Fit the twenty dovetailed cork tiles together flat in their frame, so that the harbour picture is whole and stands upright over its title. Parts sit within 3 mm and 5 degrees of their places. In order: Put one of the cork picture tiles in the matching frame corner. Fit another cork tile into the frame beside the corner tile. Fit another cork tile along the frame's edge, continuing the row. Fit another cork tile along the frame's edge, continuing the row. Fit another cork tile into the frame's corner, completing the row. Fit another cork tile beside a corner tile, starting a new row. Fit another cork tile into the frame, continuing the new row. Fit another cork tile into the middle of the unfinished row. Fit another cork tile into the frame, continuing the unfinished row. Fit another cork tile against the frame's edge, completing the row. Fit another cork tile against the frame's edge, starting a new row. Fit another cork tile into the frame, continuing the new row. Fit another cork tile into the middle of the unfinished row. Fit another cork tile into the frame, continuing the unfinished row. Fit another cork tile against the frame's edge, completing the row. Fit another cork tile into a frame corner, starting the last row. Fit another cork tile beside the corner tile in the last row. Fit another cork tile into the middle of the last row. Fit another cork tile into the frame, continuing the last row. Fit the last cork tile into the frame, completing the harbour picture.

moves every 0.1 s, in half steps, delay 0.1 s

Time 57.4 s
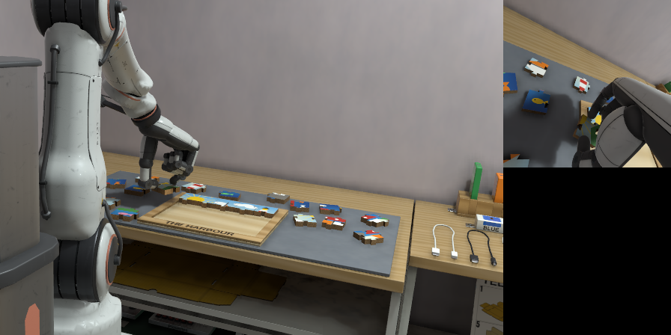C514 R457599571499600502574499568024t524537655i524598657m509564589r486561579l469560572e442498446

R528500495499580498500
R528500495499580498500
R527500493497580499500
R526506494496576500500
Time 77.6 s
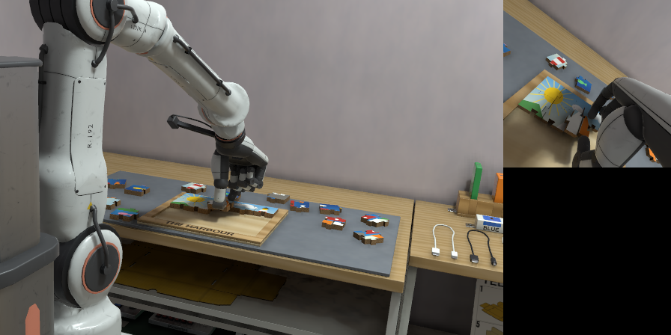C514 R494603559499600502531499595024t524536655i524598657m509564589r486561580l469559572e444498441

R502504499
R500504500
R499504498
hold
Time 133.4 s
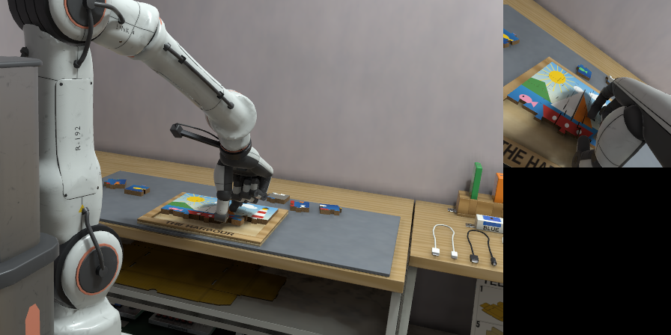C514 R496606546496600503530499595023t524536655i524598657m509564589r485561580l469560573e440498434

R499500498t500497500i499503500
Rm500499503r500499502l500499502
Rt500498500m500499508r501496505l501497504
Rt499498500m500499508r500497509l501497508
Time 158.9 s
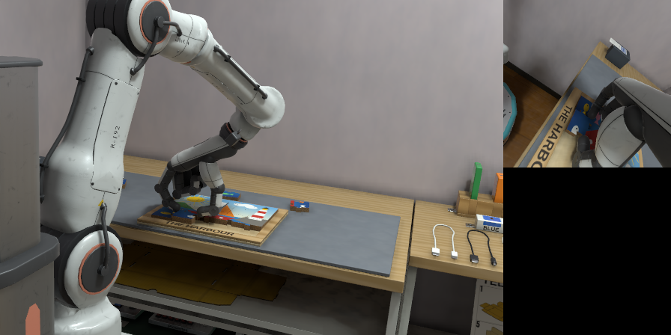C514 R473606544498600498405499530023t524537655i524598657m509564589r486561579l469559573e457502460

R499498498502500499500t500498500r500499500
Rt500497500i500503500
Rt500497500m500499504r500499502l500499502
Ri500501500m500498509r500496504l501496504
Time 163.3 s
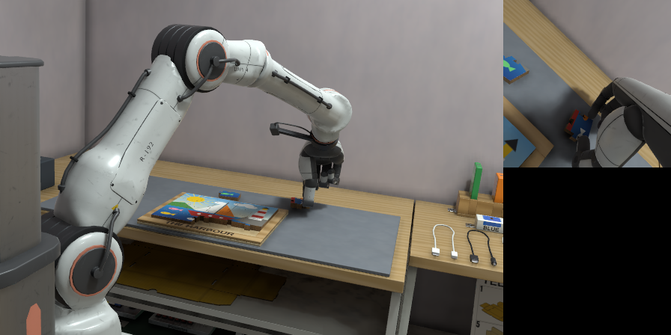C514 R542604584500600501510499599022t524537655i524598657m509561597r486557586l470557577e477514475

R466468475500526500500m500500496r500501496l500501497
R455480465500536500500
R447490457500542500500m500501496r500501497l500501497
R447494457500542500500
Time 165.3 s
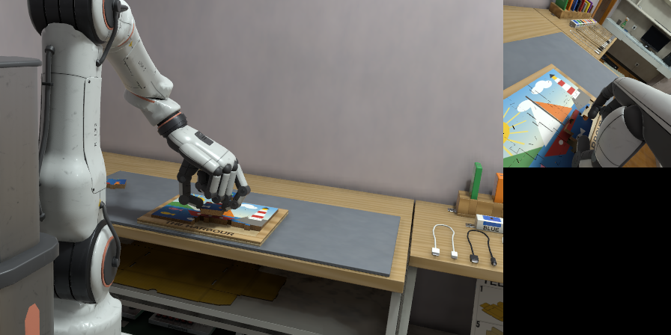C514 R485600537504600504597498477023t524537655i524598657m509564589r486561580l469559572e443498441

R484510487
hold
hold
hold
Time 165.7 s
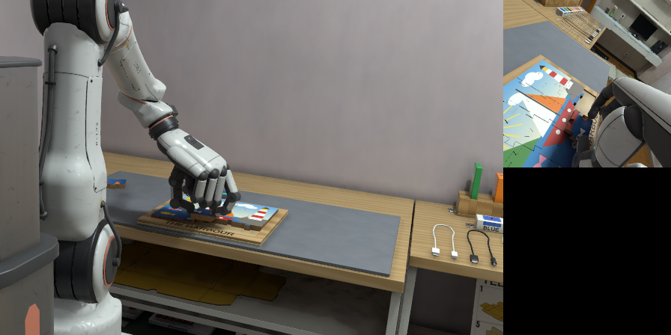C514 R481602534503600502595498470023t524537655i524598657m509564589r486561580l469559572e443498443

hold
R501504497
R503508497
R502508495500498500500
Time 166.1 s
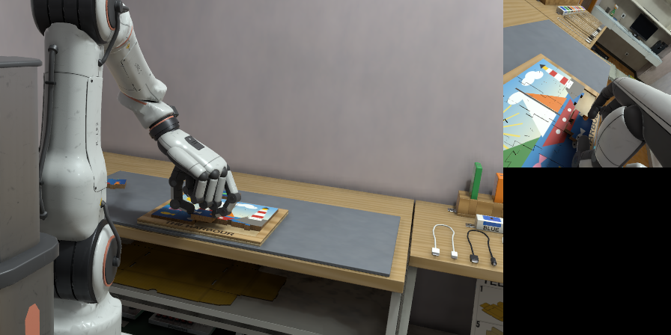C514 R482603534502600502595498470023t524537655i524598657m509564589r486561580l469559572e443498443

R502506495
R501504497502500499500
R502504499
hold
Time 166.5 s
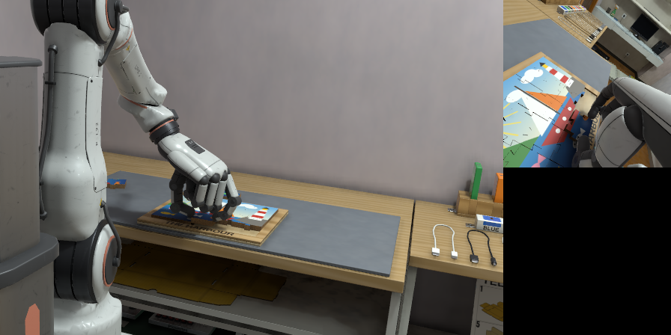C514 R482604534503600502596498470023t524537655i524598657m509564589r486561580l469559572e443498443

R500502500
R500500500
hold
hold
hold
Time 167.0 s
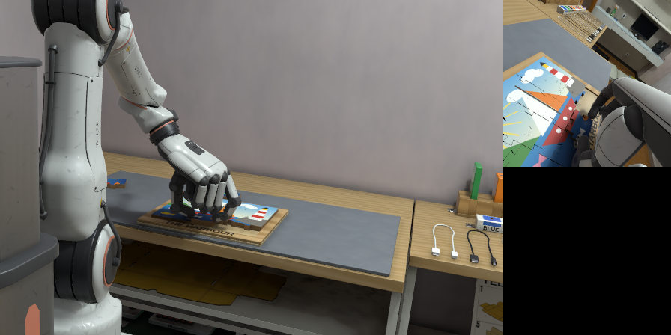C514 R482605534503600502595498470023t524537655i524598657m509564589r486561580l469559572e443498443

R501504497502500499500
R501506497504500500500t500511496i502490496
R501504497t500504499i501496499
Rt500499500i500501500
Rt500498500
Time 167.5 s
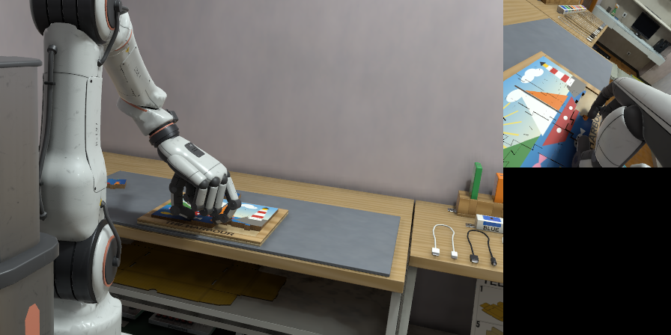C514 R482606534502600504595499470023t524537655i524598657m509564589r486561580l469559572e443498442

Rt500497500i499503500
Rt500497500m500499504r500499502l500499502
Rm500498509r500500505l501496504
Rm500497511r500498505l501497507
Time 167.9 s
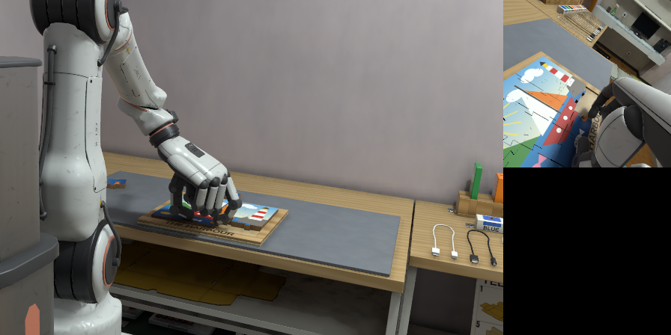C514 R482606534502600504595499470027t524534655i523601657m509564590r486561580l469559573e443498442

Rt499499500m500499510r500497509l501499504
R500488500m500500507l501500503
R498476501500498500500r500499507l501500502
R491474510500490500500m500501502r500500503l500500502
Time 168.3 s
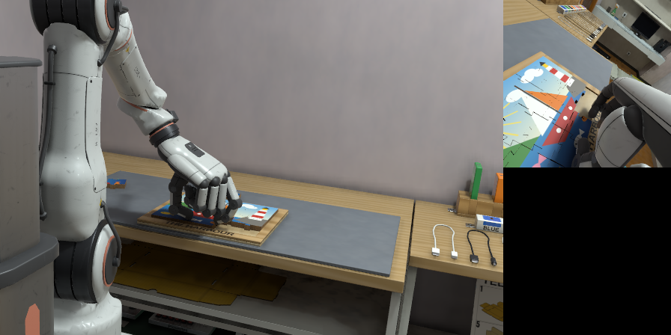C514 R482604534502600504596499470027t523533655i523601657m509561604r486557590l470556579e443498441

R480482524500480500500r500500503l500500502
R462490544497462499500m500500501l500500502
R446494564497448499500l501500502
R434498580500436500500l501500503
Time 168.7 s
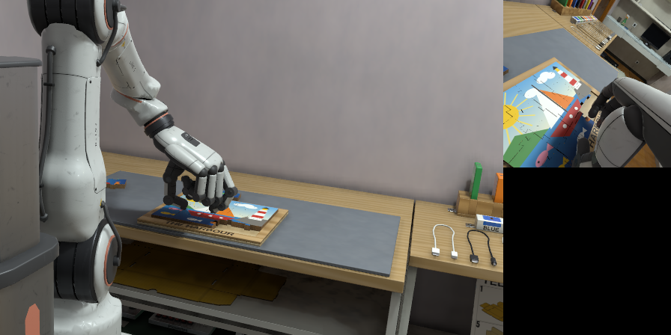C514 R476601541502600503600498491028t523533655i523601657m509562605r486557594l469556582e442498441

R428498587501428502500
R425498590501426502500
R425498590501426502500
R423498591501426502500
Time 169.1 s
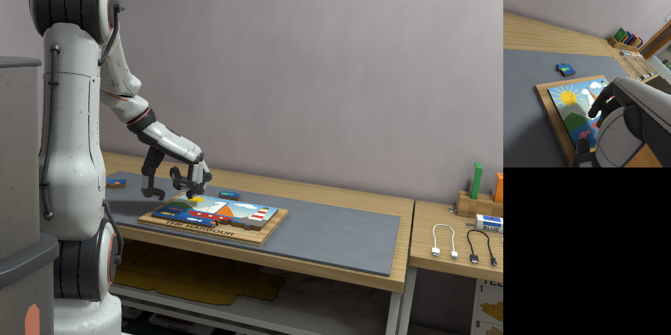C514 R460601560501600502591499542028t523533655i523601657m509562605r486557594l470556584e442498445

R424498588503426501500
R424498588503426501500
R425496590503426501500
R433496582503434503500
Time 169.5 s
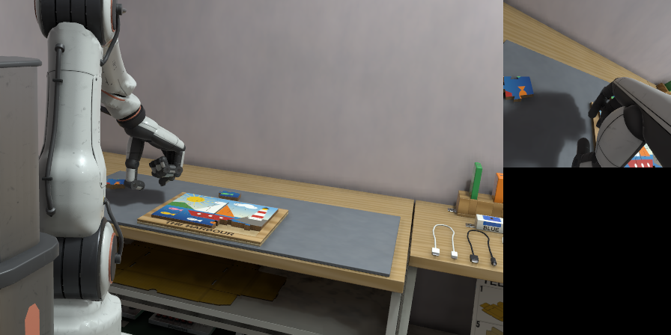C514 R443601579501600500554500584028t523533655i523601657m509562605r486557594l470556584e440500454

R441496572503440503500
R445500566505444502500
R446504564505448502500
R453510559503452503500
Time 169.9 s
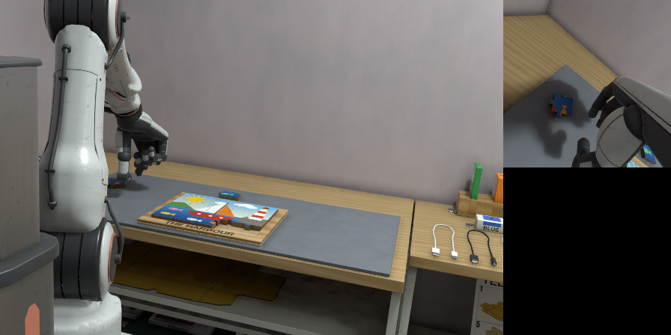C514 R429601595502600500512500599028t523533655i523601657m509562605r486557594l470556584e440503466

R465514545503462503500
R476516532503474503500
R487510516
R497504503502496504500
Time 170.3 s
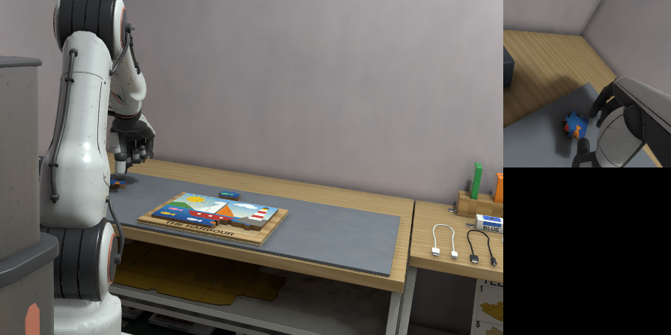C514 R422604603502600500488500599028t523533655i523601657m509562605r486557594l470556584e439506473

hold
hold
R501504497503502501500
R503510497501504502500
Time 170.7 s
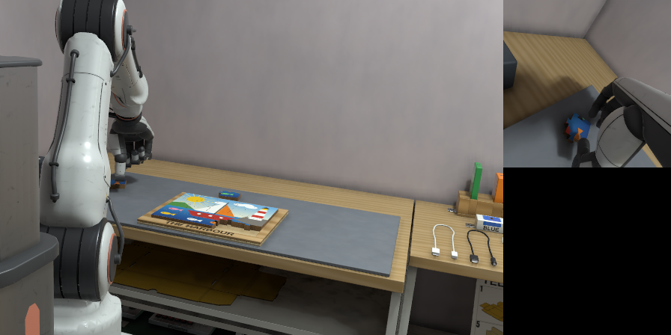C514 R422605604501600501486499599028t523533655i523601657m509562605r486557594l470556584e440506474

R501512497501502502500
R501512497t501505500i500498500
Rt501510500i501492500
Rt501512500i501489500
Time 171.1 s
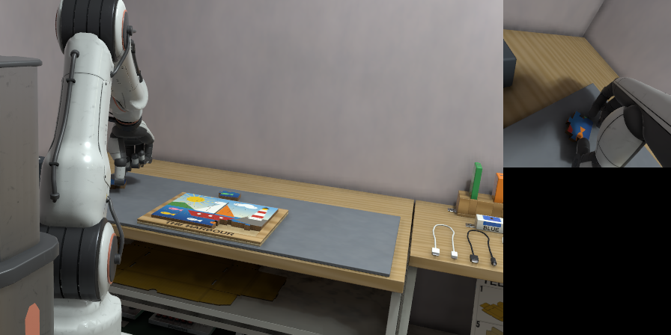C514 R422608604500600502488498599027t523533655i523601657m509562605r486557594l470556584e440506474

Rt500500499i500499499
Rt500505496i501494496m500500498r500500497l500500498
Rt501510494i502489494m500499495r500500496l500500496
R502496499t501514495i502487495r500500496l501501496
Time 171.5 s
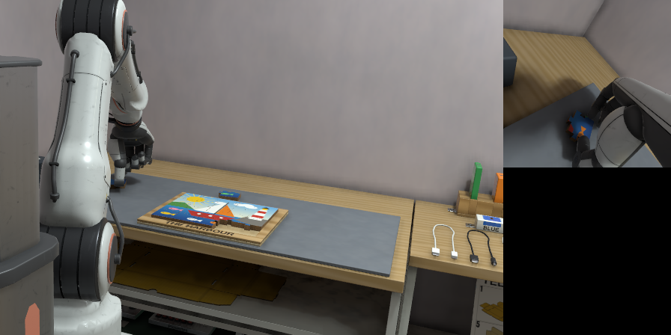C514 R422608604500600502488498599022t524536655i524598657m509562605r486557594l470556584e440506474

R501482497m500500495r500500496l501501496
R503466497500502500500i502486495m500500495r500500496l501501497
R514458486500510500500r500500496l501501497
R525462472500520500500m500500496r500501496l500501497
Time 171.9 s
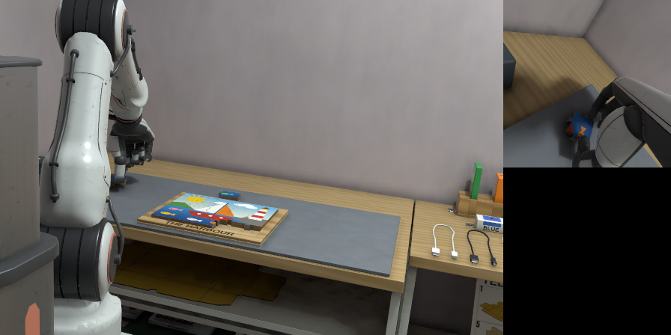C514 R422605604500600502488498599022t524536655i524598657m509561598r486557588l470557579e440506473

R543476454500534500500m500500496r500501496l500501497
R558486441500544500500
R567492431500552500500m500501496r499501496l500501497
R571496427499558498500
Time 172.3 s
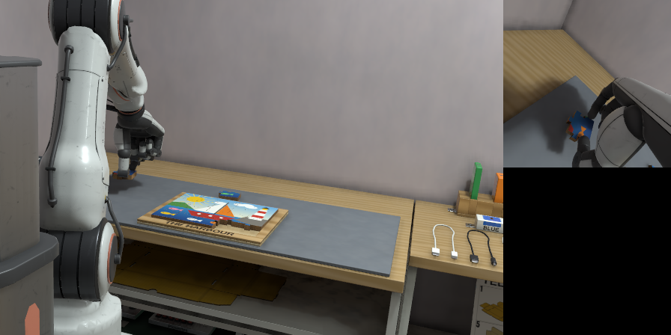C514 R432599594499600502516498599022t524536655i524598657m509561593r486558583l470558575e441501459

R575498421499562498500
R583500413497566499500m500502498r500502499
R590500408497570499500
R594500404497574497500
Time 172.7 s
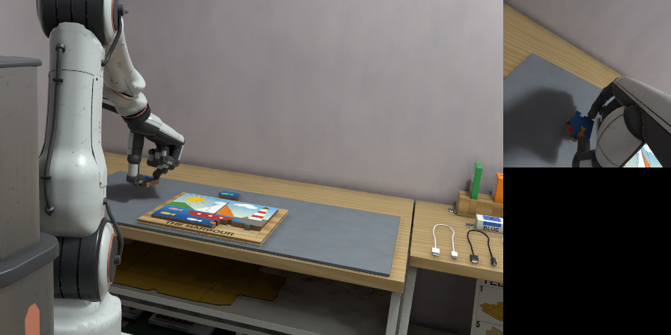C514 R446599579499600503554498584023t524536655i524598657m509563590r486559580l469559573e441499449

R594500402497574497500r499502499
R594500402497574499500
R592500405497574499500
R592500405495574498500
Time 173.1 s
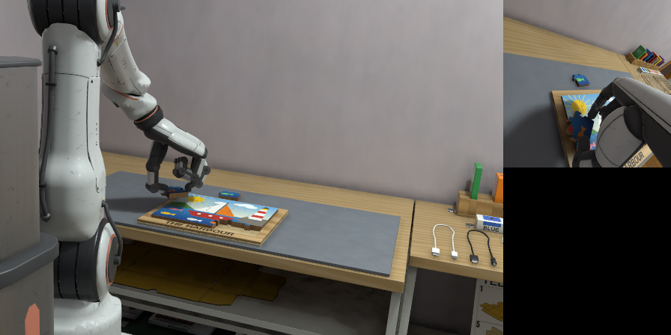C514 R469599556499600504593499537023t524536655i524598657m509564589r485561580l469559573e442498439

R590504408495572498500
R582508416497568497500
R571512425497558499500
R551514446496542500500
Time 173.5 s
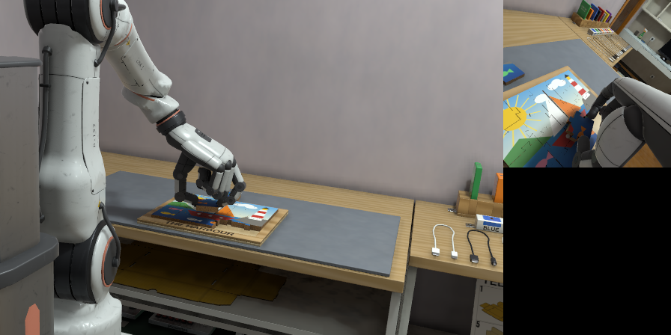C514 R487600537501600504599500487023t524536655i524598657m509564589r485561580l469559573e443498438

R532514467495526498500
R515510485497512497500
R504504494
hold
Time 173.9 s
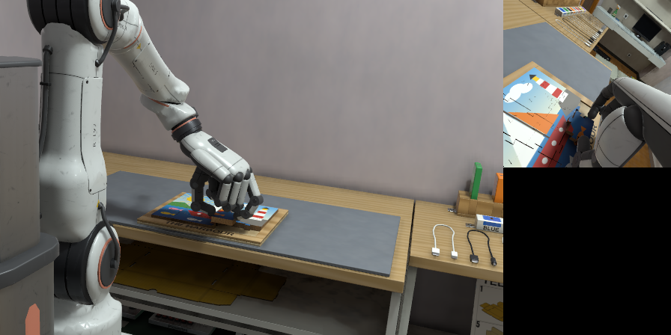C514 R493602531502600503596499471023t524536655i524598657m509564589r485561580l469559573e443498440

R499500498497500499500
hold
hold
R502502499502500499500
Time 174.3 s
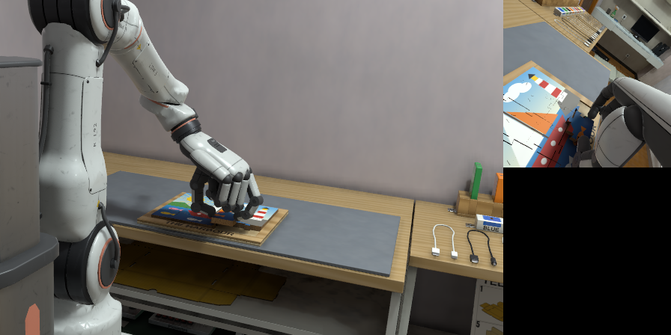C514 R493602531502600501596498471023t524536655i524598657m509564589r485561580l469559573e443498441

R503506497504500498500
R502508495
R503506497
R502506499
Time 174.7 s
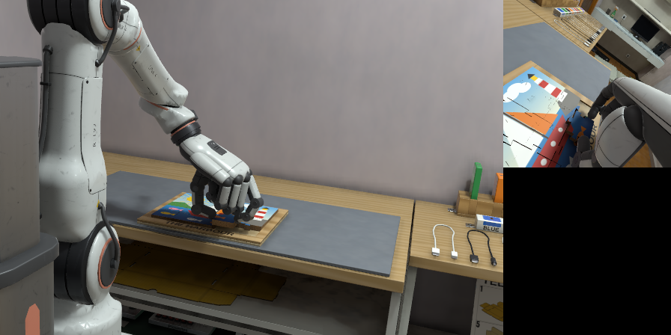C514 R494604531503600503596498471023t524536655i524598657m509564589r485561580l469559573e443498441

hold
R499502498
hold
hold
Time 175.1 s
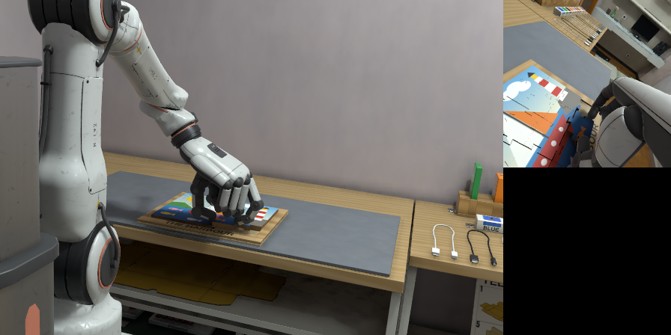C514 R494605531503600503596498471023t524536655i524598657m509564589r485561580l469559573e443498441

hold
R500504500503502501500
R500508500504502500500t501511496i502490496
Rt500504499i500496499
R502500499502500499500t500499500i500501500
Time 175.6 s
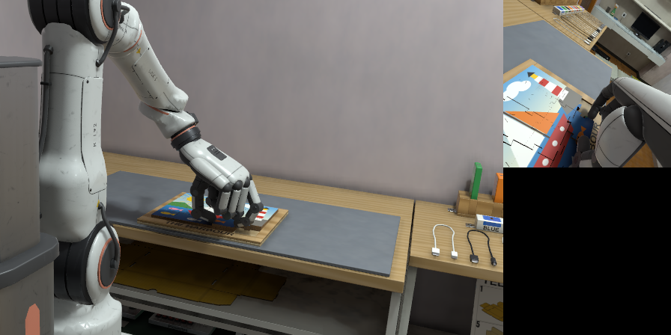C514 R494606531503600505595499470024t524536655i524598657m509564589r485561580l469559573e443498441

Rt500498500
Rt500497500i500503500
Rt500497500m500499504r500499502l500499502
Rm500499508r500500505l500498505
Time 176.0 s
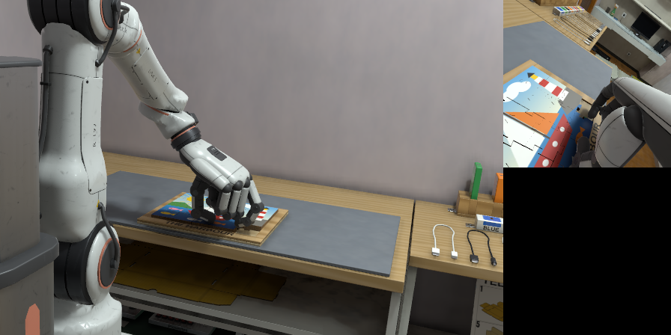C514 R494606531503600505595499470027t524534655i524600657m509564590r485561580l469559573e443498441

Rm500499508r500499506l500498504
R499498498m500500509r500499504l501498507
R499486498m500499508r500496506l501499506
R501476502m500499507r500498507l501499506
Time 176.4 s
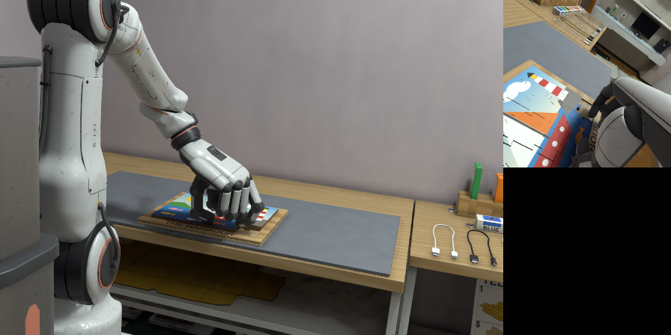C514 R494606531503600505595499470028t524533655i524601657m509563600r486559586l469556580e443498440

R501476517500498500500r500498505l501500503
R499484535r500500503l501500502
R502490566498496501500r500500502
R502494597496492502500
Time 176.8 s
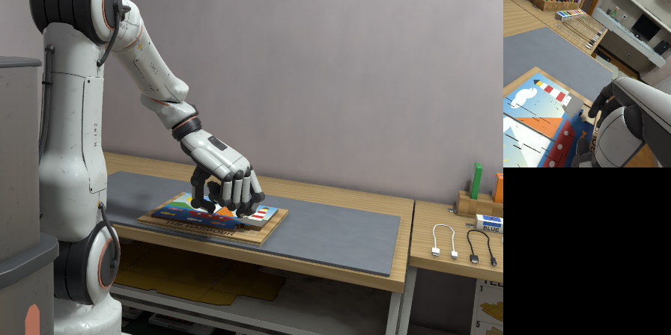C514 R494601539503600505596499472027t524533655i524601657m509562605r486557593l470556585e444498446

R501498617496490502500
R501500627498490501500
R503498631498490501500
R501500632498490501500
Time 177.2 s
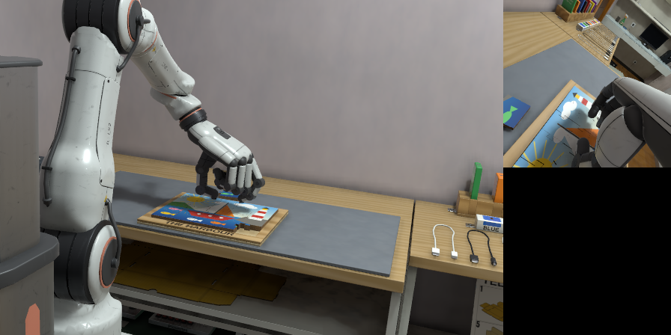C514 R494601566502600500598498478027t524533655i524601657m509562605r486557594l470556585e447504470

R501504621500492500500
R501510606500492500500
R502516577
R501518549503496501500
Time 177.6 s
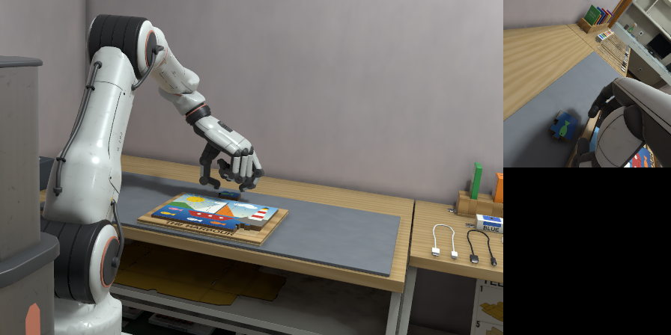C514 R494603589501600498599498483027t524533655i524601657m509562605r486557594l470556585e448516490

R501510523504496500500
hold
hold
hold
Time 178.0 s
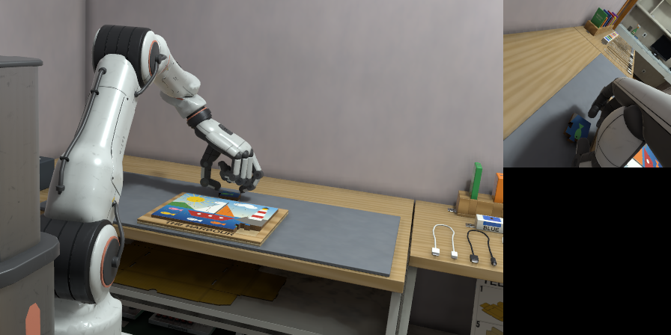C514 R494605592501600499599499485027t524533655i524601657m509562605r486557594l470556585e449517492

R501506497
R501512497
R501514497
R501512497t500505500i500498500
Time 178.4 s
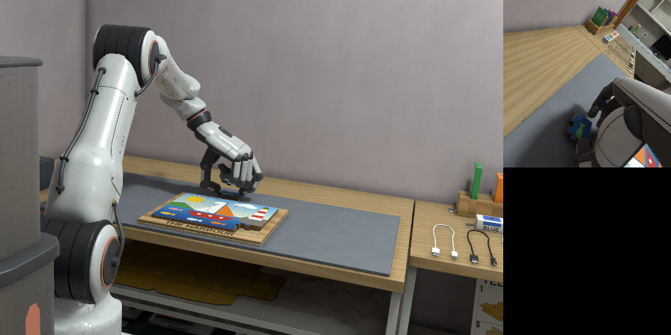C514 R494607592501600499599499485027t524533655i524601657m509562605r486557594l470556585e449517492

Rt501510500i501492500
Rt501511500i501489500
Rt500500499i500499499
Rt500505496i501494496m500500497r500500497l500500498
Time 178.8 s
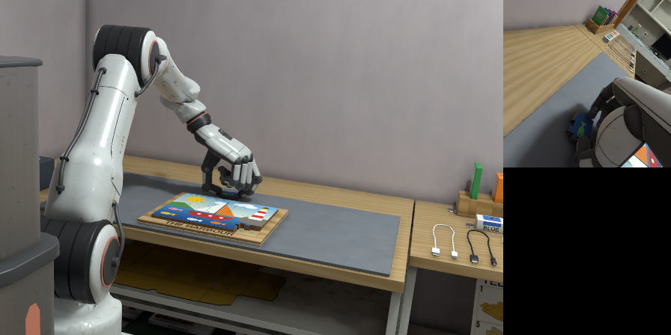C514 R494608592501600500599499485022t524537656i524598658m509562605r486557594l470556585e449517492

Rt501511494i502490494m500499495r500500496l501500496
R502496499t501514495i502487495r500500496
R502482499m500500495r500500496l501501496
R500466496t501515495m500500495r500500496l501501496
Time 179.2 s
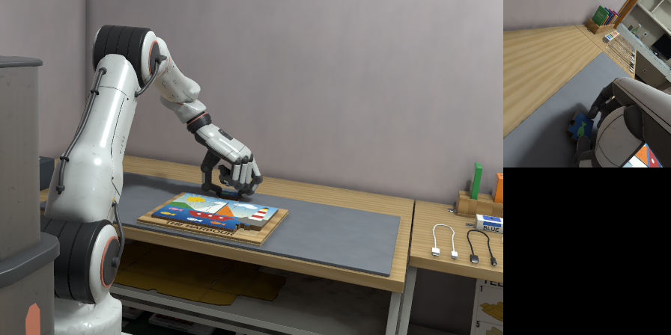C514 R494608592501600499599499485022t524536655i524598657m509561600r486557589l470556581e449517492

R501460482r500501496
R505464465500502500500i502486495m500500496r500501496l500501497
R510476442500504500500m500500496r500501496l500501497
R514486418500506500500
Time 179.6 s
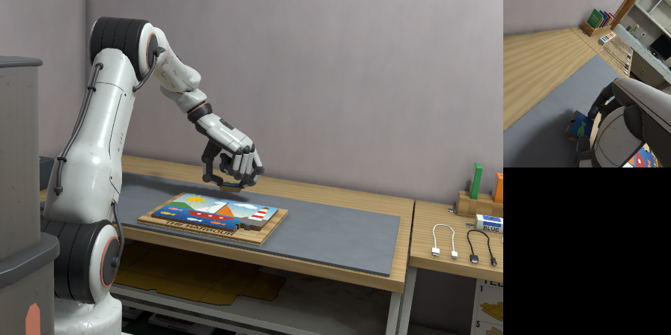C514 R495600587501600500599498484022t524536655i524598657m509561595r486558584l470557577e448514488

R518492399500508500500m500501497r500501497l500501497
R519496390500508500500
R519498386500508500500m500502498r499502498l500501498
R519500386500508500500
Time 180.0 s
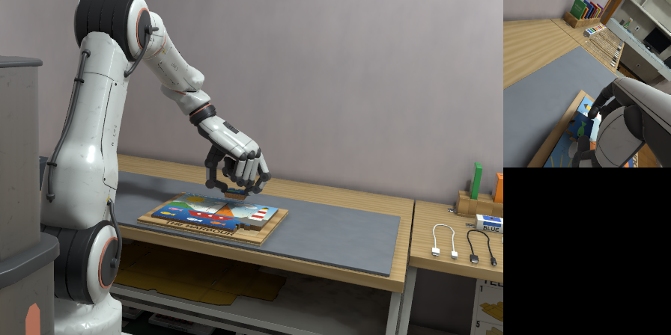C514 R498599565501600501598499479022t524537655i524598657m509562591r486559581l469559573e448505471

R519498386500510500500m500502498r499502499
R518500386499510498500
R516504394497508499500
R515508407497506499500
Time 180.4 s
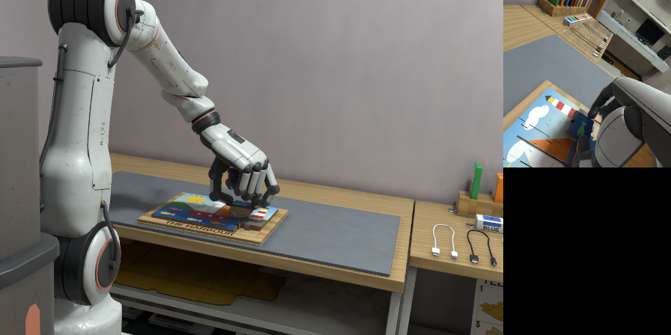C514 R503600538502600503596499472024t524537655i524598657m509564589r485560580l469559573e445499447

R513512432497506499500
R508514458
R505510481
hold
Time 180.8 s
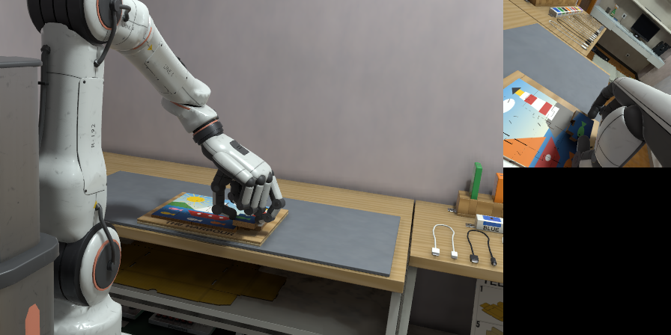C514 R505602528502600502595499470024t524537655i524598657m509564589r485560580l469559573e443498440

hold
R500498500500502500500
hold
R499500498
